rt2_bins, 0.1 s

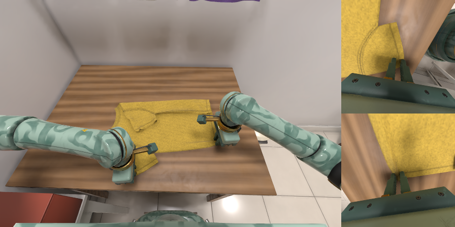R 412 -183 44, 0 -1 -100, 100 9 0, 12. L 299 131 46, -1 -1 -100, -100 -9 1, 13. Base. Head 0 54. Camera 173 0 561, 58 0 -81, 0 -100 0

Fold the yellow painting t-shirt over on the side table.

0 128 128 128 128 128 128 232 128 128 128 128 128 128 228 128 128 128 128 128
